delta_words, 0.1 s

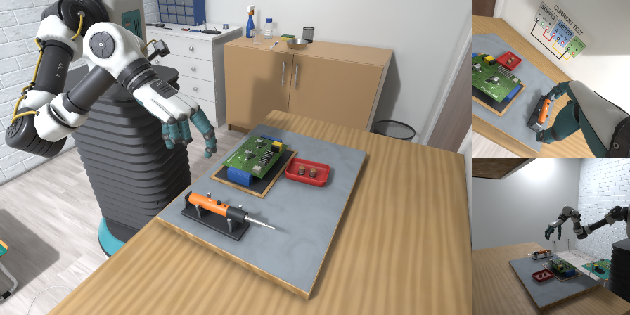R -97 308 480, 12 99 -6, 88 -14 -46, 83, tips 15 -2 125, 24 96 125, 6 96 125, -10 40 66, -21 39 60. Base. Camera 475, -1 58 82, 100 1 0

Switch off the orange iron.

done
